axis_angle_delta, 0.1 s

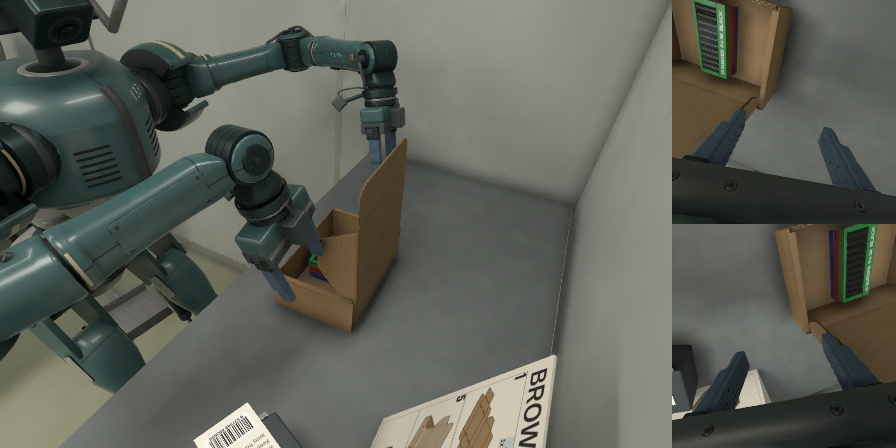R 500 -90 174, 26 19 -95, 11 97 22, 78. L 536 256 178, 22 -23 -95, 11 97 -21, 77. Base. Camera 687 -493 596, -26 75 -60, 94 34 3

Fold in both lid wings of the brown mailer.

right position: 0.1 2.7 -0.1; rotation: -0.59 0.74 0.32 0.2; gripper: 7.8
left position: -0.5 -2.7 -0.1; rotation: 0.47 0.88 0.00 0.3; gripper: 7.8
base: 0.0 0.0 0.0
